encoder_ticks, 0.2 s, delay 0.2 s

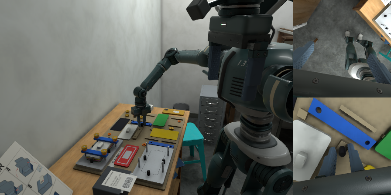R joints 82 67 -119 92 -95 55 -79, 407 -412 35, -1 0 -100, -96 -29 1, 24. L joints 152 60 -111 104 -52 115 -133, 331 301 525, 0 0 -100, 0 -100 0, 110. Torso joints 492. Base. Camera 549 628 649, -16 -91 -39, -98 18 -3
2986,2812,696,3099,971,2671,1145,24,3773,2726,790,3230,1459,3354,539,110,492,0,0,2048

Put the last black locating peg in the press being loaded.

2985,2812,696,3100,969,2671,1147,0,3773,2726,790,3230,1459,3355,539,110,492,0,0,2048
